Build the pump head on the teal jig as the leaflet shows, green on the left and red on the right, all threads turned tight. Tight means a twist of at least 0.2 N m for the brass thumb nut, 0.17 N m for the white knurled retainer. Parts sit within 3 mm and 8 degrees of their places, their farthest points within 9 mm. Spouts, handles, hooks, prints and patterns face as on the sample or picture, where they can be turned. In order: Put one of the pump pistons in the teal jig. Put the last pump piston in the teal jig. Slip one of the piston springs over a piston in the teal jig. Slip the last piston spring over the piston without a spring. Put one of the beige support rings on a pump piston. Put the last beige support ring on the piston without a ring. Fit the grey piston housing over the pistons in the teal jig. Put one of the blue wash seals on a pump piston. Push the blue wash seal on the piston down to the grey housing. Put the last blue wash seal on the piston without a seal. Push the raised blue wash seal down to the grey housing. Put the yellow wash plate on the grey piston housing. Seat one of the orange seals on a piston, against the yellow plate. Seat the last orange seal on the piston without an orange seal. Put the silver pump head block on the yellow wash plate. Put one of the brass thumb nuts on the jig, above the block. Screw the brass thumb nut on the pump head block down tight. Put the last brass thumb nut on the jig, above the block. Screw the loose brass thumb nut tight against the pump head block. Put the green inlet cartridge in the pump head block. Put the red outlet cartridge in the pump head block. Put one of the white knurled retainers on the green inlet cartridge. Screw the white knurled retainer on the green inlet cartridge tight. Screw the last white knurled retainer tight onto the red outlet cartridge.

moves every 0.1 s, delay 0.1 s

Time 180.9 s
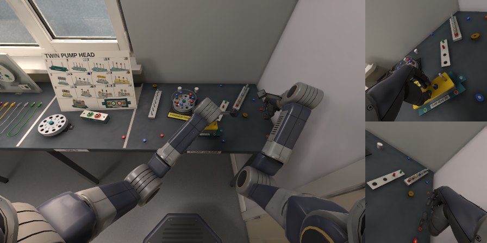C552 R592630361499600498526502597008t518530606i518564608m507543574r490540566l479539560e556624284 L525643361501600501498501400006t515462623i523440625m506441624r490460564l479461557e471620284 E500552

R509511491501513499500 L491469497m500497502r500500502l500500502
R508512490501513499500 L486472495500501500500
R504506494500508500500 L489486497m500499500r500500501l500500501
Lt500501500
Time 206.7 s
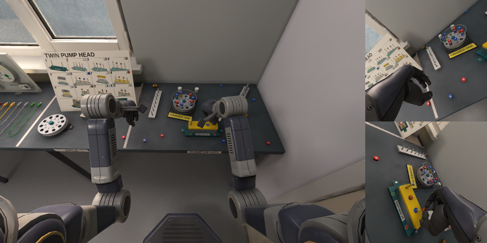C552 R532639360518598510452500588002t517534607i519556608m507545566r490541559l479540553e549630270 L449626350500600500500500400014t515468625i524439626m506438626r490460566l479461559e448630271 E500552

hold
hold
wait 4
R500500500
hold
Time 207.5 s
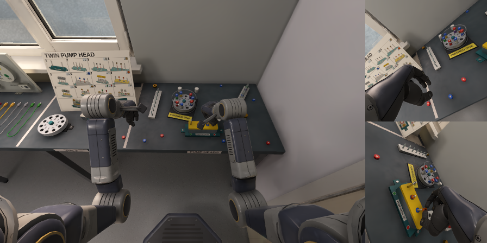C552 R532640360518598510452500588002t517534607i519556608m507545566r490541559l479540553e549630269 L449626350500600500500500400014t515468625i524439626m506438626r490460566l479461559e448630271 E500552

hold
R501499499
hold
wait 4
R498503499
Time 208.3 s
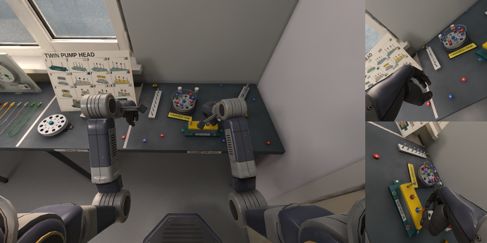C552 R532640360518598510452500588002t517534607i519556608m507545566r490541559l479540553e549630270 L449626350500600500500500400014t515468625i524439626m506438626r490460566l479461559e448630271 E500552

R497507499499499500500
R498508499
R500505499500500500500
hold
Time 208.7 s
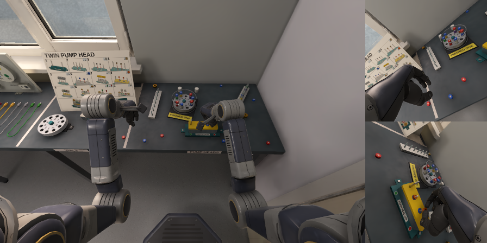C552 R531642360518598510451500587002t517534607i519556608m507545566r490541559l479540553e549631269 L449626350500600500500500400014t515468625i524439626m506438626r490460566l479461559e448630271 E500552

R500500499
R500500499
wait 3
Rt501508496i501492495r500501500
Rt502513493i503487492r500501499
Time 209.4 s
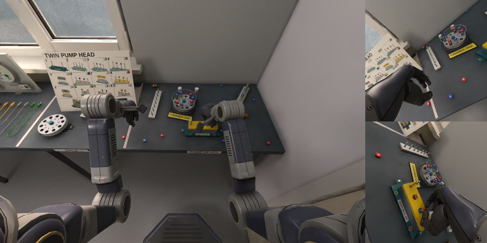C552 R531643360518598510452500587002t517534607i519556608m507545566r490541559l479540553e549631269 L449626350500600500500500400014t515468625i524439626m506438626r490460566l479461559e448630271 E500552

R500503499t502517490i503484489m500500499l500501499
R500506499i504484489m500500498r500501498l500501498
R500509499t502518490
R500510499m500500498r499501498
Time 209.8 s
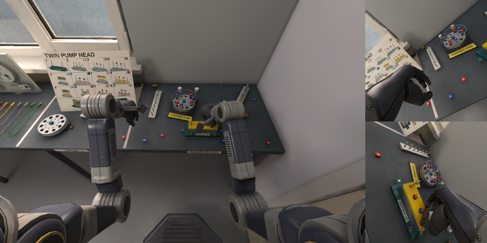C552 R531644361518598510452500587002t518534607i519556608m507545564r490542558l478541552e550631268 L449626350500600500500500400014t515468625i524439626m506438626r490460566l479461559e448630271 E500552

R500511498
R500510498
R500508498
hold
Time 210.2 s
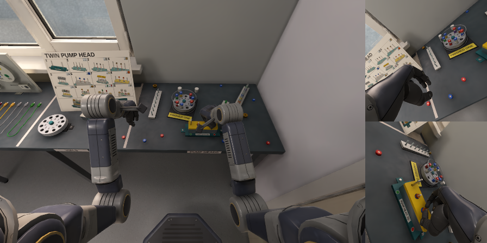C552 R531646361518598510452500588002t518534607i519556608m507545563r489543556l478542551e550631267 L449626350500600500500500400014t515468625i524439626m506438626r490460566l479461559e448630271 E500552

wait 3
R500500499500500500500
hold
hold
R500500499
R500499499
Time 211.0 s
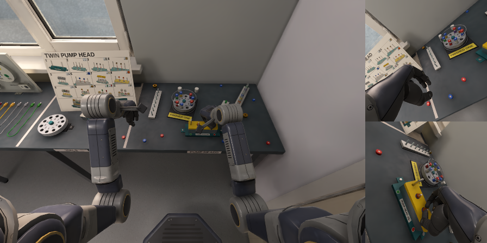C552 R531647360518598510452500588001t518534607i519556608m507545563r489543556l478542551e550631267 L449626350500600500500500400014t515468625i524439626m506438626r490460566l479461559e448630271 E500552

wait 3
Rt501513493i503488493
Rt500504498i501496498
Rt500499500i500501500
Rt500497500i500503500
Rt500496501i499504500
Rt500496500i499507500m500499503r500499502l500499502
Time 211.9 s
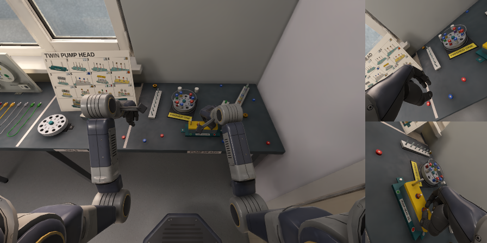C552 R531646360518598510452500587004t518532607i518558608m507545563r489543556l478542551e550631267 L449626350500600500500500400014t515468625i524439626m506438626r490460566l479461559e448630271 E500552

Rt500498500m500499507r500498504
Rt500500499m500499508r501497504l501498505
Rm500500506r500499505l500499504
R501497499499500501500m499500505r500500504l500500503
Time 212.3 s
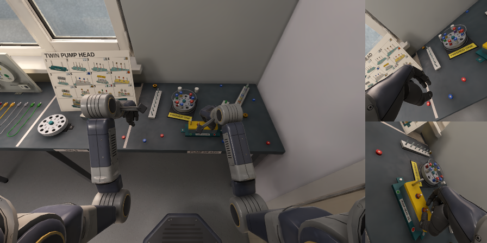C552 R531646360518598510452500587008t518530607i518564608m507543571r490540561l478539556e550631267 L449626350500600500500500400014t515468625i524439626m506438626r490460566l479461559e448630271 E500552

R501496498498500503500r500500504l500500503
R501496498497500505500m500500502r500500502l501500502
R502497499497500505500r500500502
R502498500497500506500l501500501
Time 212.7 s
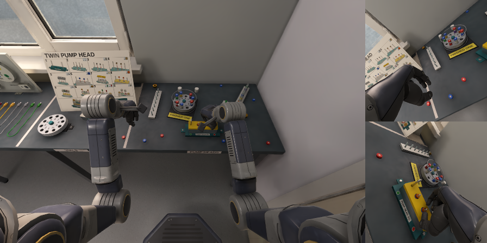C552 R531645360512599506451500587008t518530606i518564608m506543574r490540565l478540559e550631268 L449626350500600500500500400014t515468625i524439626m506438626r490460566l479461559e448630271 E500552

R502498500497500506500
R502498499497500506500
R501499499497500505500
R501499499497500504500
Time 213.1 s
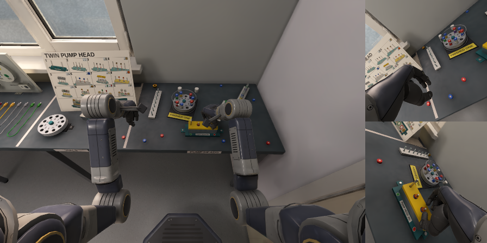C552 R532645360504600502451500587009t518530606i518564608m507543574r490541566l479539559e550630270 L449626350500600500500500400014t515468625i524439626m506438626r490460566l479461559e448630271 E500552

R501498499498500504500
R501499499
hold
hold
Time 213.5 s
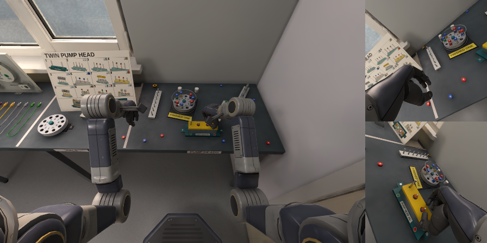C552 R532645360500600500451500587009t518530606i518564608m507543574r490541566l479539559e550630271 L449626350500600500500500400014t515468625i524439626m506438626r490460566l479461559e448630271 E500552

Rt500505500i501495500
hold
Ri501495500
Ri500496500
hold
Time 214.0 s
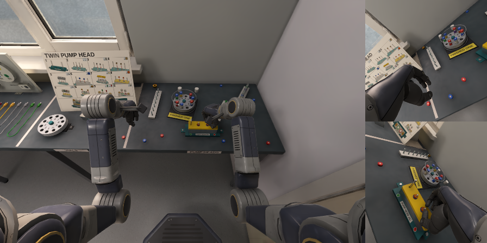C552 R532645360500600500451500587001t518535607i519558608m507543574r490541566l479539559e550630271 L449626350500600500500500400014t515468625i524439626m506438626r490460566l479461559e448630271 E500552

Rt500501500
Rt500498499i500499499
Rt500502498i501496498m500500499r500500499l500500499
R500500499t500502500i500499500m500501500r500500501l500499500
R500503499t500503499i500497499r500500499
R500506499t501505498i501495497m500500497r500500497l500500498
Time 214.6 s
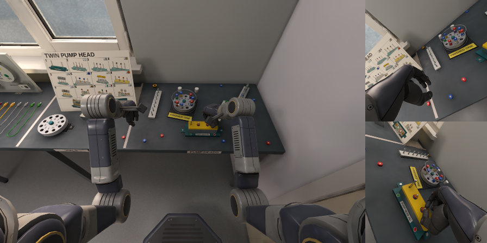C552 R532645360500600500451500587000t518537606i519555607m507544574r490540566l479539559e550630271 L449626350500600500500500400014t515468625i524439626m506438626r490460566l479461559e448630271 E500552

R501508499t500500501i500502501m500500501r500500501l500500501
R501508499r500500502l500500501
R501509498t499499502i499503502r500500502
R500510498i499503502
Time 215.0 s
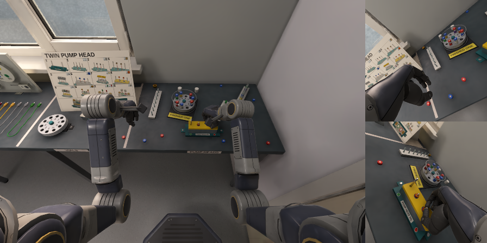C552 R532647360500600501451499587000t518538605i519555606m507544574r490540566l478539560e550630270 L449626350500600500500500400014t515468625i524439626m506438626r490460566l479461559e448630271 E500552

Rt499498503i499503503
Rt500499501i500500501m500500499
Rt500502500i500497500m500500497r500500498l501501498
Rt501505498i501495498r500500497
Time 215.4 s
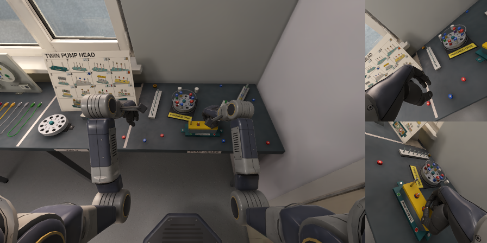C552 R532647361500600501452499587000t518539604i519555605m507544573r490540566l478539559e550630270 L449626351500600500500500400014t515468625i524439626m506438626r490460566l479461559e448630271 E500552

R500500500500500500500t501506498i501494498m500500497r500500497l501501497
Rm500500497r500500497
Rt501506498m500500497r500500497l500500498
Rm500500497r500500497l500500498
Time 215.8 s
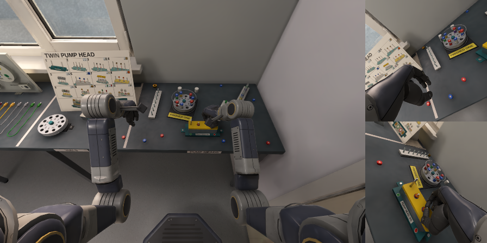C552 R532647360500600501451499587000t518539604i519554606m507544569r490540562l479540556e550630270 L449626350500600500500500400014t515468625i524439626m506438626r490460566l479461559e448630271 E500552

hold
R500499499t501507498i501494498m500500497r500500497l500501498
hold
Rt501507497m500500497r500501497l500501498
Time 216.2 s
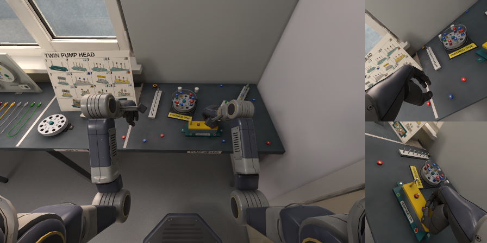C552 R532647360500600501451499587000t518539605i519554606m507544566r490540559l478541554e550630270 L449626350500600500500500400014t515468625i524439626m506438626r490460566l479461559e448630271 E500552

hold
Rt501508496i501493496m500501498l500501498
Rm500501498r500501499
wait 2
Rt501506497i501494497r500501499 L492501503500501500500t500503500i500497500m500498500
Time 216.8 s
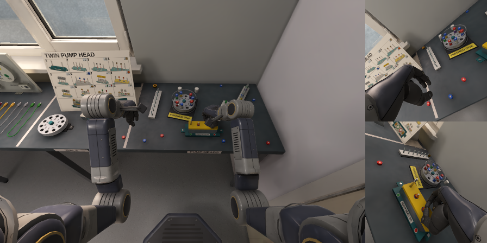C552 R532647360500600501452499587000t518539605i519554607m507545563r490542556l478542551e550630270 L449626350500600500500500400014t515468625i524439626m506438626r490460566l479461559e448630271 E500552

Rt500502499i500498499r500501500 L481503508500502500500t500511500i500489500m500489500
Rt500499500i500501500r500499500 L470505514500503500500t500519500i500481500m500481500
R500499499t500498500i500502500 L462507517500504500500t500518500i500482500m500482500
R500496498499500499500t500497500i499503500r500499500 L456508520500504500500
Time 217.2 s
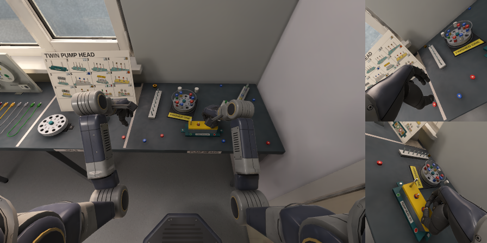C552 R532647360500600501452499587000t517538605i519556607m507545563r490541556l478542551e550630270 L437628356500600500496500400048t515484625i524421626m506421626r490460566l479461559e445629275 E500552

R502491498t500496501i499504500 L453509521500504500500
R505480498499502500500t500497500 L453509522501505500500
R511471499499504500500t500498500i499503500m500499504r500500503l500499501 L453508521501505500500
R519472499500507500500t500498500m500498507r500499503l501497503 L453508521501504500500
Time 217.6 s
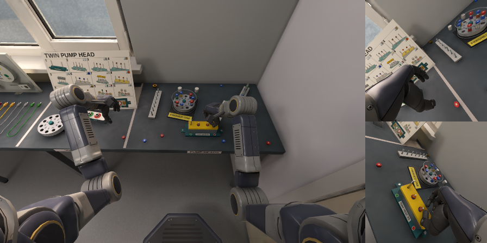C552 R534639360500600499454501589003t517534605i518560607m507545563r491541557l478542551e551629273 L417632366500600499488500401057t515489625i524417626m506417626r490460566l479461559e437624283 E500552

R528479500500509500500i500502501m499499509r500499507l500499504 L452508521501504500500
R534487500500512500500l500499503 L453508521501505500500
R538492500500514500500t500499501m500500504l500500502 L454508521501504501500
R543495500499515500500m500500502r500500502l500500502 L458509519500504501500
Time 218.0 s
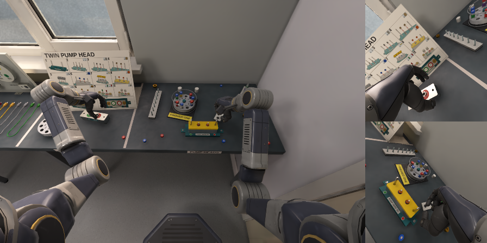C552 R548633360500600500470500595005t517533606i518562608m506543572r491540564l478540555e552628276 L396636375501600500482500402057t515489625i524417626m506417626r490460566l479461559e427614291 E500552

R547495500499517500500m500500502r500500502 L465509516500503501500
R549495501500518500500l500500502 L479511510501502501500
R549494501500517500500l501499503 L491512503
R549495500500517500500 L499508500
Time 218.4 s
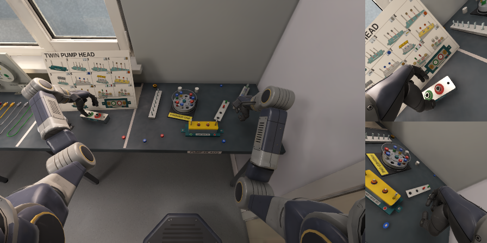C552 R569630361500600499495501600005t517532607i518562608m506543574r491540565l478539558e556627278 L385641380500600500478500402057t515489625i524417626m506417626r490460566l479461559e420607295 E500552

R548495500500517500500
R543495500500515500500
R536496500500513500500
R526497500500510499500
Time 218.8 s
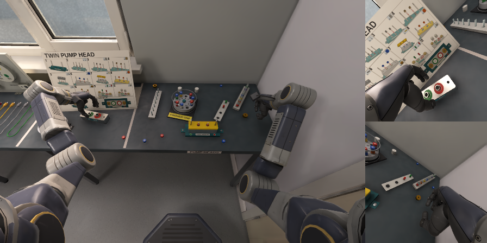C552 R585629361499600498516502599005t517532607i518562608m506543574r491540566l479539559e558625281 L385642381500600500478500402057t515489625i524417626m506417626r490460566l479461559e420608295 E500552

R517497500500507499500
R509498499
hold
hold
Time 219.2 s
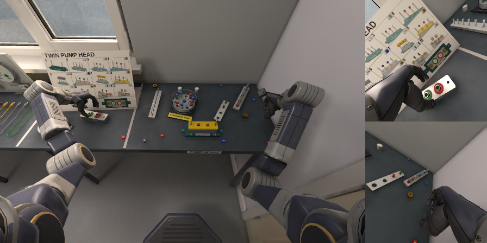C552 R592628361499600499525502597005t517532607i518562608m506543574r491540566l479539559e560624283 L385642381500600500478500402057t515489625i524417626m506417626r490460566l479461559e420608295 E500552

hold
hold
hold
R500500499
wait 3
L499506498
L498512497
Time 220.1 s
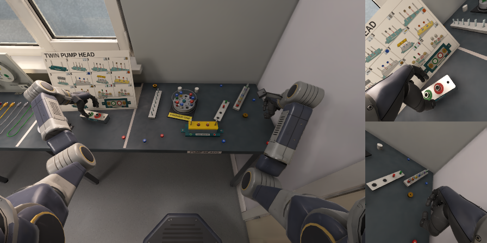C552 R592628361500600499524501597005t517532607i518562608m506543574r491540566l479539559e560624282 L385642381500600500478500402057t515489625i524417626m506417626r490460566l479461559e420608295 E500552

L499516497500500499500
L500516498
L501514499
L501511499
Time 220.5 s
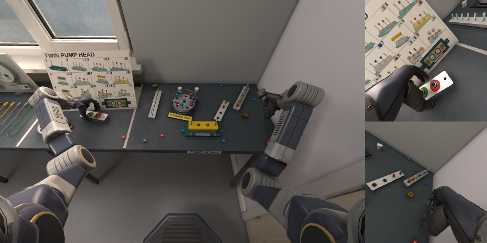C552 R592628361500600499524501597005t517532607i518562608m506543574r491540566l479539559e560624282 L384650380501600500478500402057t515489625i524417626m506417626r490460566l479461559e420609294 E500552

L501506499
hold
hold
Lt500495500i500504500m500504500
Lt500494500m500505500
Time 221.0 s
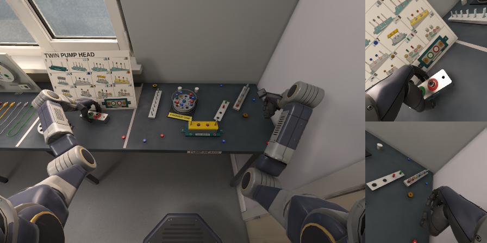C552 R592628361500600499524501597005t517532607i518562608m506543574r491540566l479539559e560624282 L385652380501600500478500402057t515489625i524417626m506417626r490460566l479461559e420609293 E500552

Li500505500m500505500
Lt500496500i500505500m500506500
Lt500496500i500505500m500506500
Lt500496500i500506500m500506500
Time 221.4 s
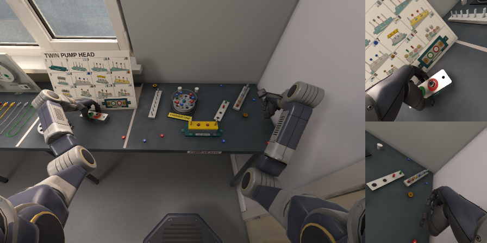C552 R592628361500600499524501597005t517532607i518562608m506543574r491540566l479539559e560624282 L385652380501600500478500402044t515483625i524423626m506424626r490460566l479461559e420609293 E500552

Lt500501500i500506500m500501500
Lt501492498i499505499m500505498
Lt502474494i498512497m499513496r500499498l500500498
L500499498t504459485i498520494m499520492r500500497
L500497498t505456482i498522493m499522491l501500497
L500489499t505456482i498524493m499523491r500500497
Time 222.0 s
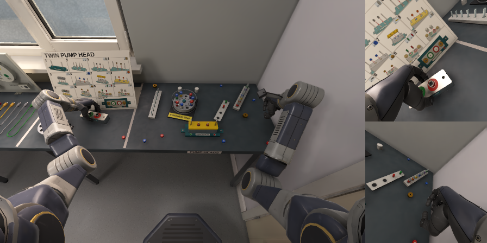C552 R592628361500600499524501597005t517532607i518562608m506543574r491540566l479539559e560624282 L385652380501600500478500402038t515480624i524427625m506427625r490460564l478461558e421609293 E500552

L501479499r500500497l501499498
L506466499r500500497l501499498
L513458499i497523493r500500497l500500498
L523459496501499501500l500500498
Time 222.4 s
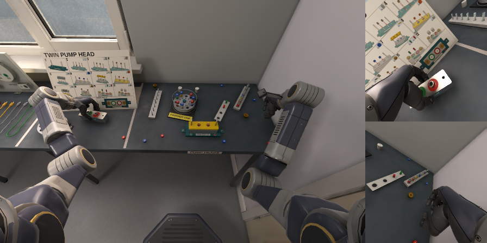C552 R592628361500600498524502597005t517532607i518562608m506543574r491540566l479539559e561624281 L386647379501600499478500402038t515480624i524427625m506427625r490460561l479460555e422609293 E500552

L531468495r500499497l500500498
L538479495500499500500
L542486494500498500500l500499498
L547488493500498500500r499499499
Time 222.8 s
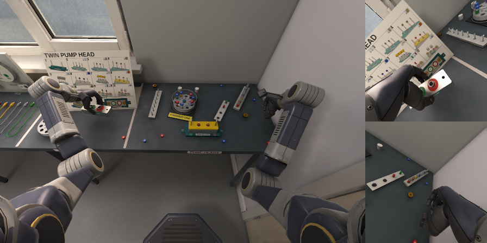C552 R592628361500600499524502597005t517532607i518562608m506543574r491540566l479539559e561624282 L400636377500600500480500402038t515480624i523427625m505428625r491459557l479460552e429615291 E500552

L550487492501498500500
L552487491501498500500
L552487491500498500500t504456481r500499499l500499499
L552487492500498500500
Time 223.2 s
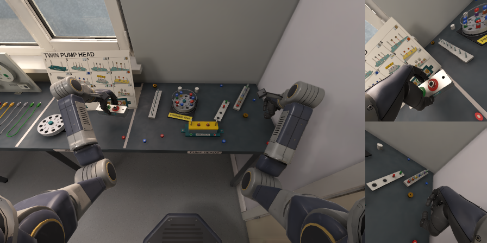C552 R592628361500600499524502597005t517532607i518562608m506543574r491540566l479539559e560624282 L421633374500600500483500401038t515480624i523427625m505428625r490458557l478459551e439621286 E500552

L552488492500498500500
L551488492500498500500
L551488492500498500500
L551488491500498501500
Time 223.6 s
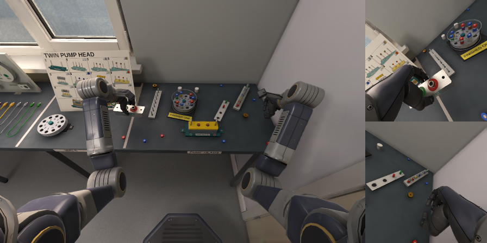C552 R592628361500600498524502597005t517532607i518562608m506543574r491540566l479539559e560624282 L444630371501600500486500401037t515480624i523427625m505427625r490458556l478458551e446624283 E500552

L552489491500498500500
L551488492501498500500
L551489492501498500500
L551489491500498500500
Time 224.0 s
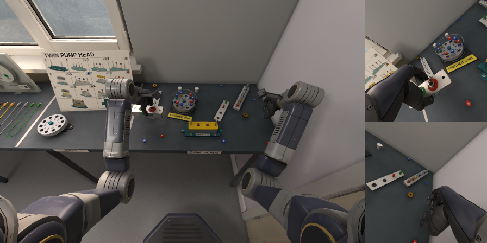C552 R592628361500600499524502597005t517532607i518562608m506543574r491540566l479539559e560624282 L466628368500600500490500401037t515480624i523427625m505427626r490458556l478458551e452624282 E500552

L551489491500498500500
L550488492500498500500
L550488492500498500500
L551489491500498500500
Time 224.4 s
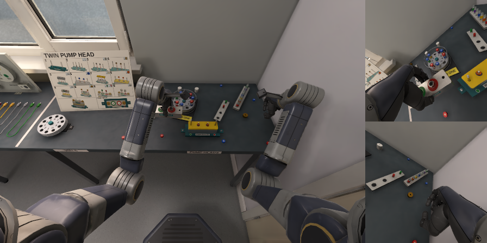C552 R592628361499600499524502597005t517532607i518562608m506543574r491540566l479539559e560624282 L489625365500600500493500400037t515480624i523427625m505427626r490458556l478458551e460622284 E500552

L551489491500498500500
L550489492501498500500
L548489492501498500500
L544489492500498500500
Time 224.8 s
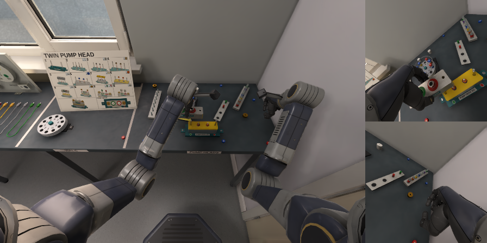C552 R591628361499600499524502597005t517532607i518562608m506543574r491540566l479539559e560624282 L511623362500600500496500400037t515480624i523427625m505427626r490458556l478458551e470617287 E500552

L537491493t503456482r500499500
L523497495501499499500
L510503497
L501502498
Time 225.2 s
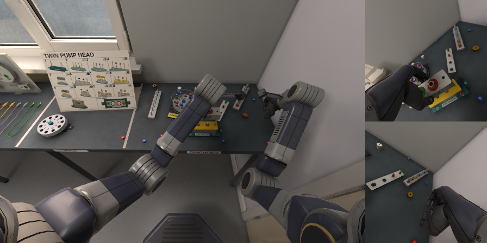C552 R591628361499600499524502597005t517532607i518562608m506543574r491540566l479539559e559624282 L525623360500600500498500400037t514480624i523427625m505427626r490457556l478458550e475614288 E500552

L499497499500500500500
hold
hold
hold
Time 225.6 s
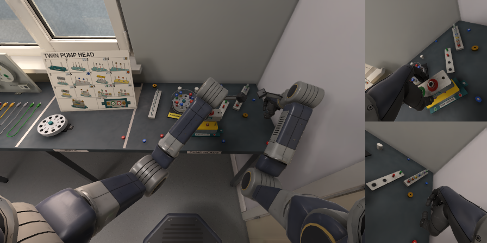C552 R591628361499600499524502597005t517532607i518562608m506543574r491540566l479539559e560624282 L525624360500600500498500400037t513480624i523427625m505427626r490457556l478458550e475614288 E500552

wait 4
L498494498
hold
L498494498
hold
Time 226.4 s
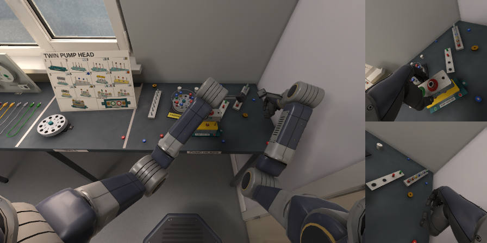C552 R591628361499600499524502597005t517532607i518562608m506543574r491540566l479539559e560624282 L525624360500600500498500400037t513480624i523427625m505427626r490457556l478458550e475614288 E500552

hold
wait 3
L500498499500498500500t506456482
L500503499499497501500
L500505499
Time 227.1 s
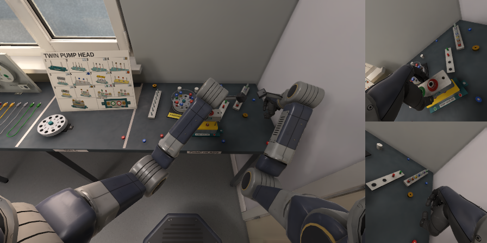C552 R591628361499600499524502597005t517532607i518562608m506543574r491540566l479539559e560624282 L525626360500600499500499400037t514480624i523427625m505427626r490457556l478458550e475614287 E500552

L500503498
L499502498
L499503498
L499508498
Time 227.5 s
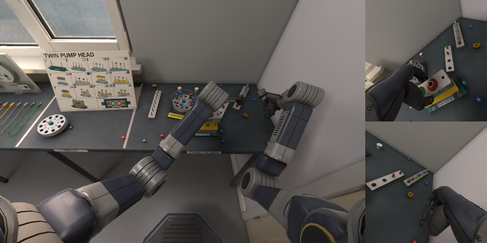C552 R591628361499600499524502597005t517532607i518562608m506543574r491540566l479539559e560624282 L525628360499600499501499400037t514480624i523427625m505427626r490457556l478458550e475615287 E500552

L500513498
L500513499
L498511499
L498509499
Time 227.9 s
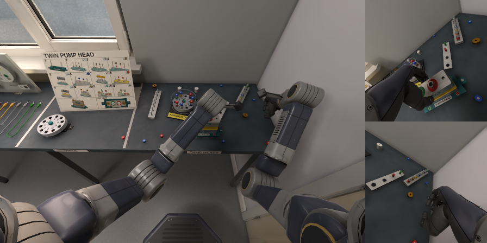C552 R591628361499600498524502597005t517532607i518562608m506543574r491540566l479539559e560624282 L525636360499600498500499400037t513480624i523427625m506427626r490457556l478458550e473618284 E500552

L499508499
L499503499
hold
hold
